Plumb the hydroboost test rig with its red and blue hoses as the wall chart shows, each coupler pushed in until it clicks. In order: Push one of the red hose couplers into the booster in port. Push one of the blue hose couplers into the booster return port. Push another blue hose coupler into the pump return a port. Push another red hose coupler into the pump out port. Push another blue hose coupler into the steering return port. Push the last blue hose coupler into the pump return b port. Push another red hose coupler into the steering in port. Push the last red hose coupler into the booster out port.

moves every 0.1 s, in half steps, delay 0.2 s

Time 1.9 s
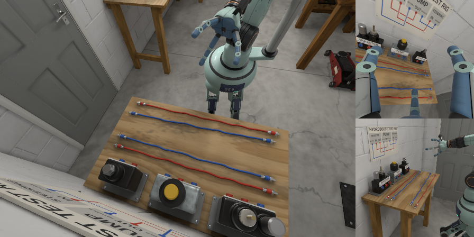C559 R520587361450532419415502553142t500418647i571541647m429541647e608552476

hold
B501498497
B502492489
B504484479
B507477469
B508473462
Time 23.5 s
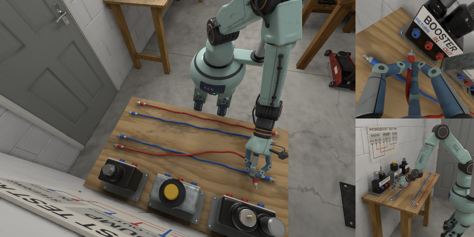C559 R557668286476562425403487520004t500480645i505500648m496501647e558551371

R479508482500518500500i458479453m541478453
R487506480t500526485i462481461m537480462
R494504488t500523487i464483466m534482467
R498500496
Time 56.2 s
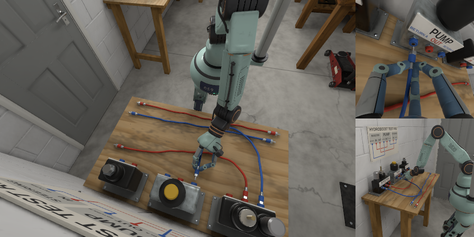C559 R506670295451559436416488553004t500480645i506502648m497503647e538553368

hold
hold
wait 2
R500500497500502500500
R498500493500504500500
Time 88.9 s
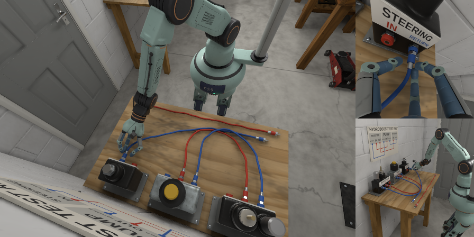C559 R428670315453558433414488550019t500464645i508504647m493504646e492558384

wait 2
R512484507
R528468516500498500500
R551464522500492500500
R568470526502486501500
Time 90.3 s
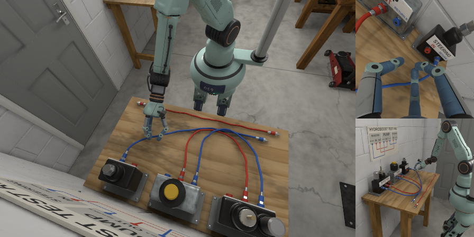C559 R462658325480560423402485514018t500466647i508504647m492504647e504542396

R584492515503462500500
R585494516504462501500
R584494515504462501500
R582494513504462501500
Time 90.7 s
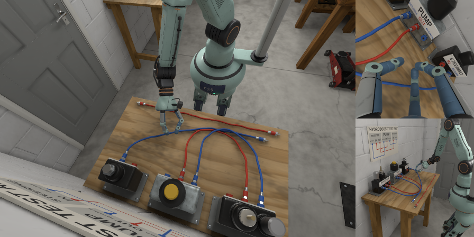C559 R480656329501562422402484486018t500466647i508504647m492504647e509538400

R583496512504462501500
R583496512503464500500
R583498512503464500500
R584498510504462501500
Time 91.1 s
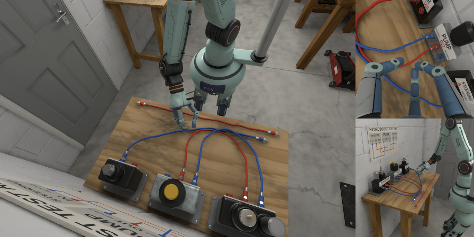C559 R500655333521565427410484459018t500466647i508504647m492504647e514535402

R584498510504462501500
R584500510504464501500
R584504507504464501500
R585504506503462500500
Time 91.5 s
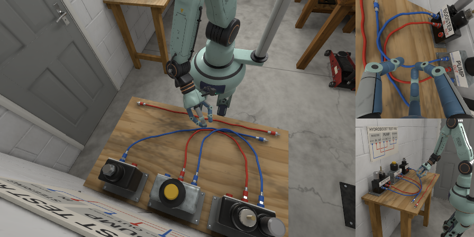C559 R519654336540567437425485436018t500466647i508504647m492504647e519534402

R587506507503464500500
R584508507504468501500
R584512507503474500500
R576514504501484498500
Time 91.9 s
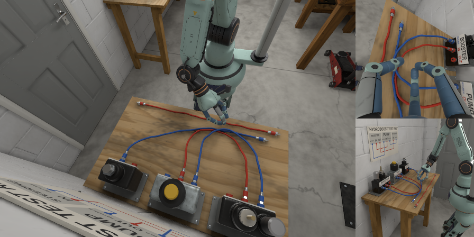C559 R538655338554569452444486418018t500466647i508504647m492504647e524533399

R560514502501492498500
R545512503
R523506502
R507502500
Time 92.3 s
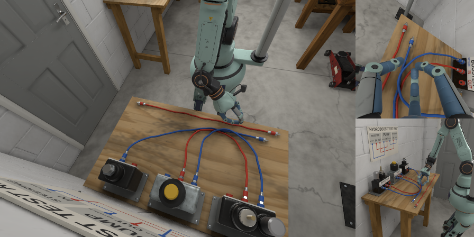C559 R555658340560570461456488411018t500466647i508504647m492504647e529534395

hold
hold
hold
R514500488500498500500
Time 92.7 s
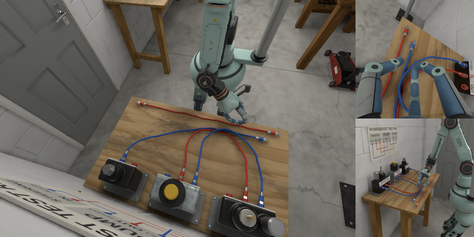C559 R558659340561569461456488411018t500466647i508504647m492504647e530535394

R528504476
R538522466
R542540464500498500500
R538548466
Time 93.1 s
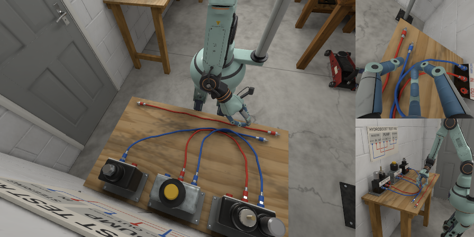C559 R562660336561569461457488410018t500466647i508504647m492504647e531535392

R532550474
R523544482499500502500
R514536488
R508520493
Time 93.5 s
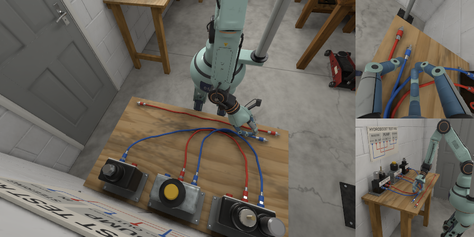C559 R570671330561570462458488410018t500466647i508504647m492504647e534543380

R501506498
hold
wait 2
R511506496
R523514492
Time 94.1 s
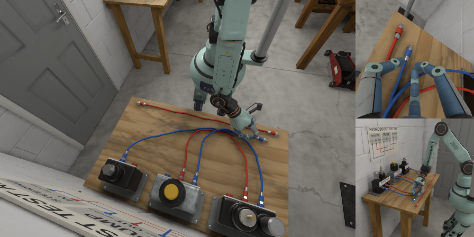C559 R571674328561570462458487410018t500466647i508504647m492504647e535547375

R525522493
R520528493
R514528495498500499500
R506526499
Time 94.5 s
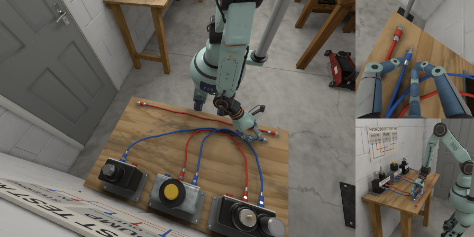C559 R575677327561570462458487410018t500466647i508504647m492504647e537549372

R502522501
R501516498
R500510500
hold
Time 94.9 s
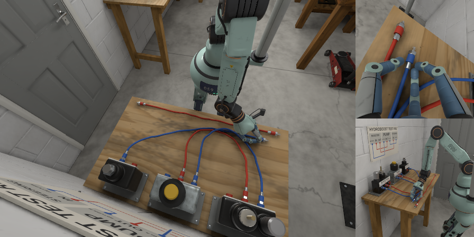C559 R577683327561569462458487410018t500466646i508504647m492504647e538554367

hold
R500506497t500504501i495497500m504497500
R500504497
R500504497499500502500
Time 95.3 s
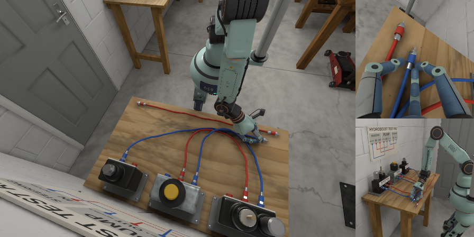C559 R577683327562569462458488410017t500467646i508504647m493505646e538554367

Rt500505500i493497499m506497499
Rt500506500
Rt500506500
Rt500506499
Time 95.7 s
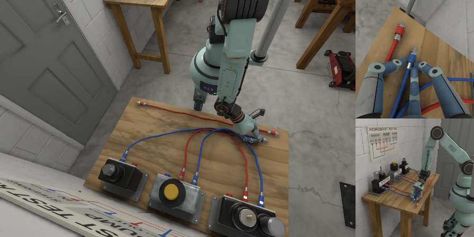C559 R577683327562569462458488410012t500471647i507502649m495502648e537554367

Rt500507498i485494492m512494494
hold
Rt500507497i485493491m512494493
Rt500507497i484493490m513494492
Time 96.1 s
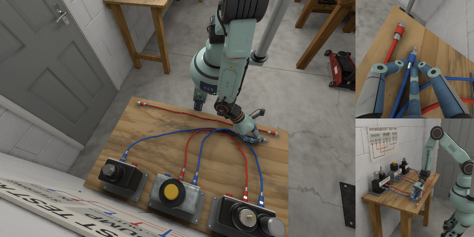C559 R577683327562569462458488410008t500475647i507502650m496501648e537554367

Rt500508497i482493489m514494491
Rt500509497i481492489m515493490
Rt500510497i480492488m516493490
Rt500510496i479491487m517492489
Rt500511496i478490486m518492488
Rt500512495i477490485m519491487
Rt500513495i476489484m520491486
R500500500i475489483m521490485
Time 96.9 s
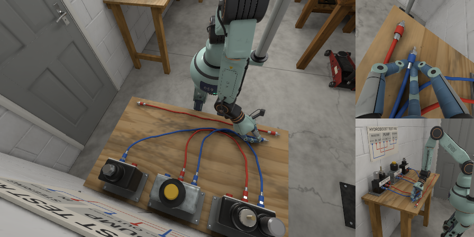C559 R577683327562569462458488410007t500476646i507501649m496500648e538554367

R497484500t500514494i474488482m522489484
R492466501500502500500t500515494i474488481m523489483
R477452501500506500500t500516493i473488480m525488481
R464444498500512500500i472487479
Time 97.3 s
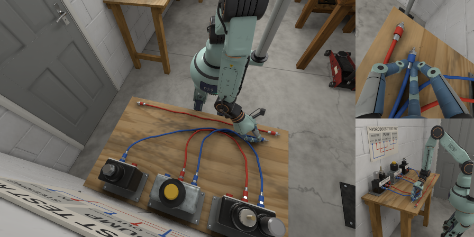C559 R576681327561569462458487410006t500477646i506500649m496500648e538553368

R454446496498522499500t500517492i471487478m527487479
R445452494498532499500t500518492i470486477m527487478
R440458493498536499500t500519491i470486476m528486477
R439466492498536499500i469485475m529486476
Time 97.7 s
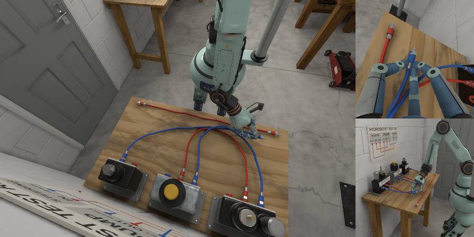C559 R567669326556568453446487417006t500477646i506500649m496500648e535544378

R434472491498536499500t500520490i468485473m530486475
R432476492497536500500t500521490m531485474
R432480492497536500500t500521489i466484471m532484472
R432484492498536499500t500522489i466483470m532484471
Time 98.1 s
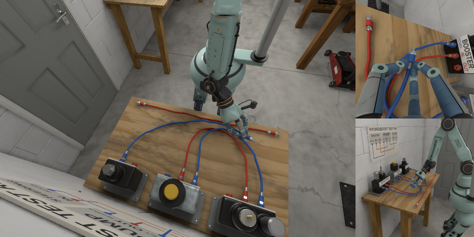C559 R553662324542567439426487434006t500477646i506500649m496500648e533538388

R430488490498536499500t500523488i465483468m533483470
R430492490497536500500i464483467m534483469
R430494490499536502500t500524487i463482466m535483467
R427494491498536499500t500525487i463482465m535482466
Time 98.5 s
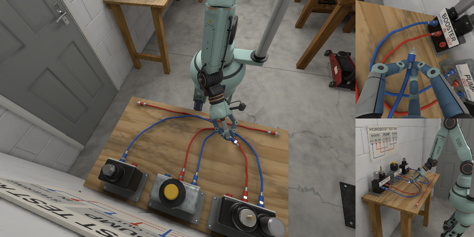C559 R537659321524566429411487457005t500478645i506500649m496500648e530535392

R430496490498536499500t500525486i462481463m536482465
R430500490497536500500t500526486i461481462m537481464
R430502488497536500500t500526485i461480461m537481462
R430504488498536499500t500527485i460480460m538480461
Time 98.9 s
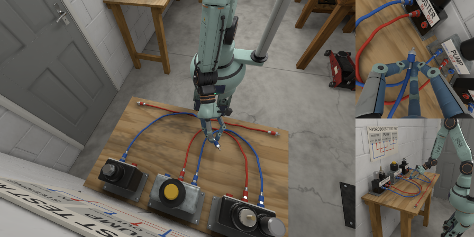C559 R521658319505565424402487483005t500478645i505500649m496500648e528535394

R431506489500536500500t500528484i460480458m538480460
R430508488499538502500i459479457m539480459
R431512486497538500500t500529483i458479455m540479457
R431516482498536499500i458479454m540479456
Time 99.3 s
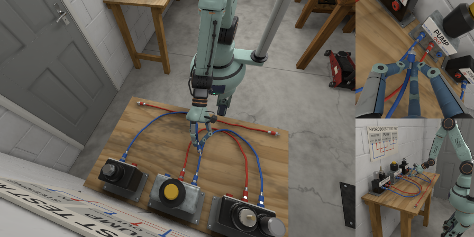C559 R504659316484564425401487510005t500478645i505500649m496500648e526537391

R431522479498534499500t500530482i457478453m541479455
R435526477497530500500t500531481i457478451m541478453
R445530474499520502500i456478450m542478452
R457530473500510500500t500532480i456478449m542478451
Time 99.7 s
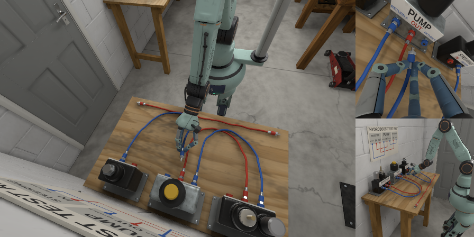C559 R488663312465563431407489536004t500479645i505500649m496500648e523541385

R472526477500504500500i456477447m542477449
R484518481t500531481i457478451m541478453
R494508488t500526486i461480461m537480463
Rt500524487i463481464m535482466
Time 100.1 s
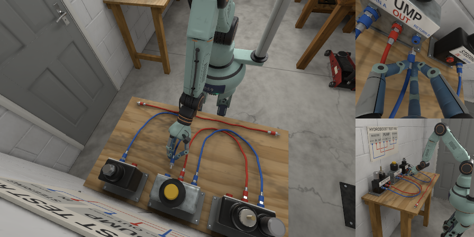C559 R480669307460563433410489543004t500479645i505500649m496500648e519548378

R502500501
hold
hold
hold
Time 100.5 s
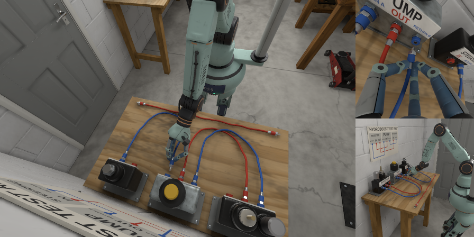C559 R480669306460563433410489543005t500479645i505500649m496500648e518549377

R498502493497506500500
R498504486494512501500
R500504487496510502500
R500500490496508502500
hold
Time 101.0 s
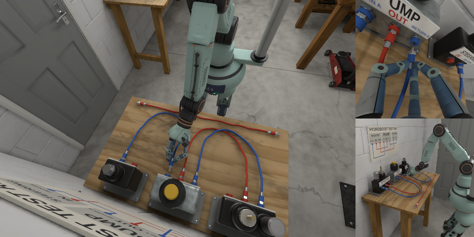C559 R479670304457562434412489547005t500479645i505500649m496500648e519550375

hold
R500502500
hold
R500500500
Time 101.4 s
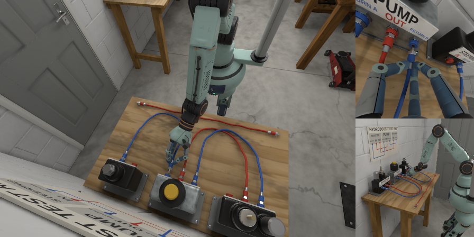C559 R479670303454560434414490550005t500479645i505500649m496500648e520551374

hold
hold
R498500496500502500500
R497500490
R498500489500502500500
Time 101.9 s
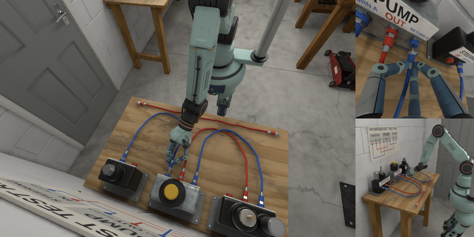C559 R479670303454560434414489550005t500479645i505500649m496500648e520551374

R497498488
R496498489
R496500492t500525486i461480461m537480463
Rt500529483i458479455m540479456
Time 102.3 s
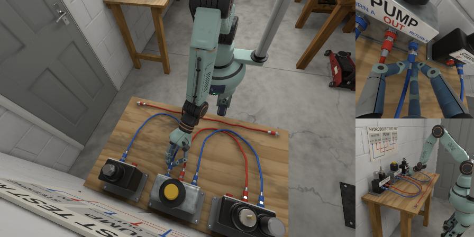C559 R478670301454560435415490551004t500479645i505500649m496500648e520552373

Rt500532480i456478449m542477450
Rt500533479i455477446m543477447
hold
R496500492
R495500486
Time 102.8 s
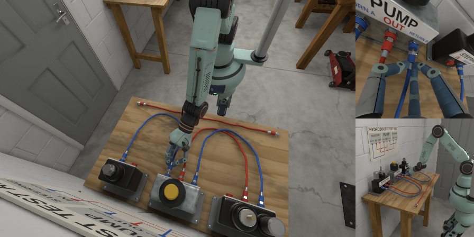C559 R478670301454560435415490551004t500479645i505500649m496500648e520552373

R491502481
R491502478
R489498474
R487500470
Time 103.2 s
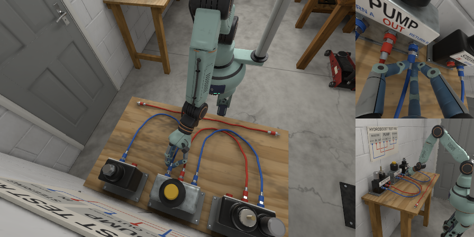C559 R478670299454560435415489551004t500479644i505501648m496501648e520553372

R485500466
R487502473
hold
hold
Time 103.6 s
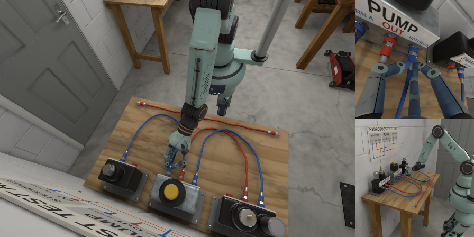C559 R478670298454561435414489550003t500480644i504502648m495501648e520553372

R490502483
R493502490
R497502498
R498502503
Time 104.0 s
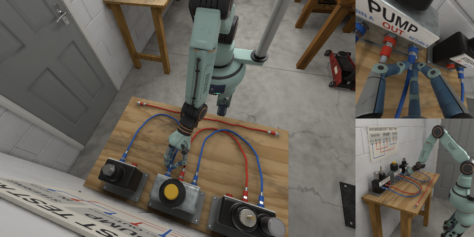C559 R478669298454561435414489550003t500480644i504501648m495501648e520553372

R499502504
hold
hold
Rt500498498i480490484m519491485
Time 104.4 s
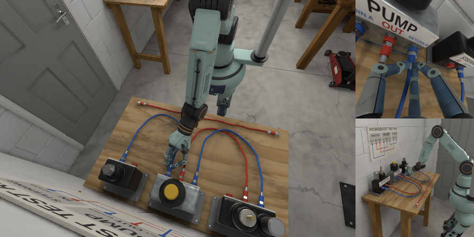C559 R478670298454560435415490551004t500480644i505501648m496501648e520553372

Rt500480499i503503499m497503499
Rt500481498
Rt500479498i501505499
R500500500t500497502
Rt500505503
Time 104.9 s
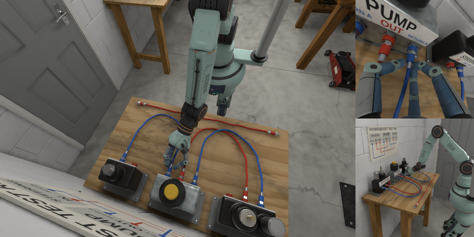C559 R477670299454560435415490551017t500465643i507501648m494501647e520553372

Rt500509504
hold
hold
hold
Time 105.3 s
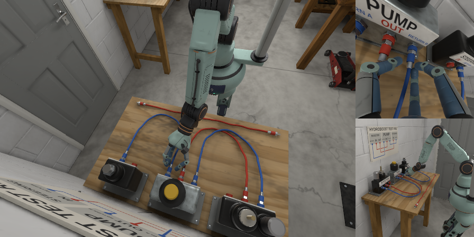C559 R478670299454560435415489551019t500464645i507504647m492504647e520553372

hold
R499484514
R499468532500502500500
R494466552501512498500
R488474563501522498500
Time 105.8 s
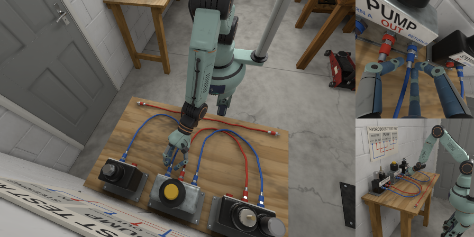C559 R477669300453560435415489551018t500466646i507504647m492504647e520552374

R486482566501530498500
R484488565502534497500
R484492565502538497500
R482496564502538497500
